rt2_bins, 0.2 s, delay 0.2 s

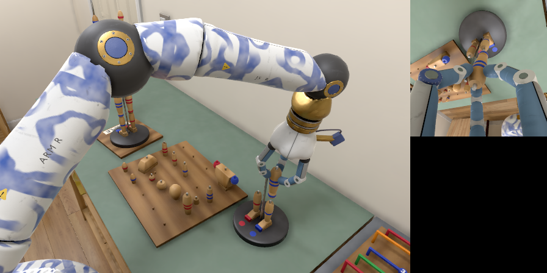R 617 20 189, -2 21 -98, -87 -49 -8, 19, tips 0 -17 146, 13 8 144, -18 6 146. Base. Camera 204 -283 624, 48 67 -56, 81 -59 -1

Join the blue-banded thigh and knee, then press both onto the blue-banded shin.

0 128 127 126 128 128 128 248 128 128 128 128 128 128 128 128 128 128 128 128
